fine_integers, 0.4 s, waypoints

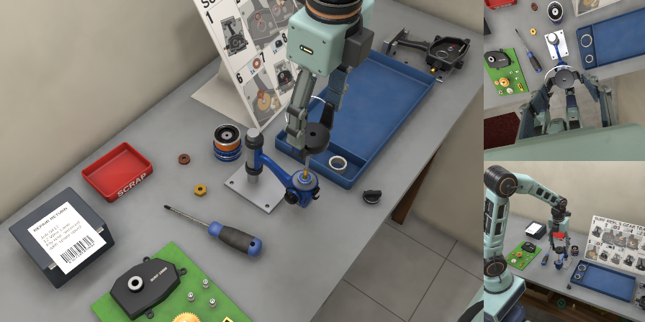R 398 -128 249, 1 -1 -100, 8 -100 1, 84. Base. Camera 138 285 746, 44 -44 -78, -72 -69 -2
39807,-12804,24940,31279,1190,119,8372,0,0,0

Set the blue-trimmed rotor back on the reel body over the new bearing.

39706,-12274,23843,31405,1202,28,7409,81,46,0
